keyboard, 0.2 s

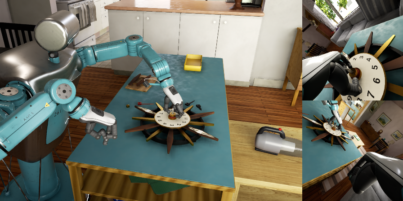R -140 492 651, 0 100 0, 97 0 22, 0, tips 21 44 80, 17 48 125, 6 43 74. L 105 601 993, 0 100 1, -69 -1 72, 20, tips 17 -22 106, 17 -71 108, 6 -43 74. Base. Camera 655, 1 47 88, 100 -1 0

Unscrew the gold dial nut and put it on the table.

L> r1 s1 e17
